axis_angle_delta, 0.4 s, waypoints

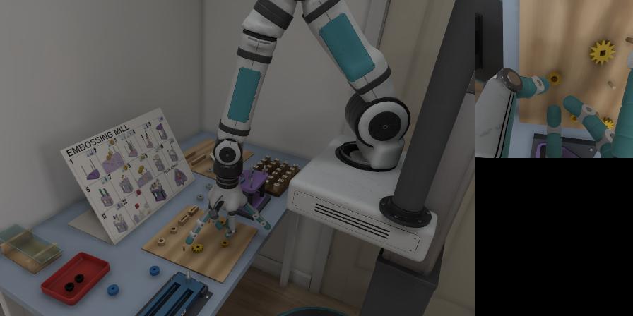R 347 173 71, -1 0 -100, 79 -62 0, 25, tips 0 -21 145, 110 -36 132, 12 16 145, -11 16 145, -111 -36 131. Base. Camera -65 792 686, 47 -75 -46, -83 -55 5

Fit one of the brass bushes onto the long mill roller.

position: 0.1 0.0 -0.1; gripper: 3.0; thumb: 0.0 -0.2 0.2; index: 0.3 -0.1 -0.2; middle: 0.2 0.3 0.1; ring: -0.2 0.3 0.1; little: -0.2 0.0 -0.2
base: 0.0 0.0 0.0
